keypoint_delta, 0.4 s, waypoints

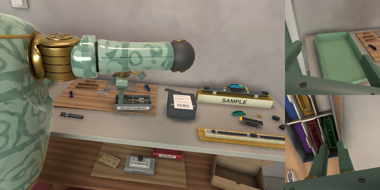R -76 466 786, -6 100 0, 6 0 -100, 19. L -791 189 740, 42 41 81, 87 6 -49, 110. Base. Camera 522, 2 49 87, 100 -4 0

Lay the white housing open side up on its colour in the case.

R492484506504500500503500500 L500500500 B500500500
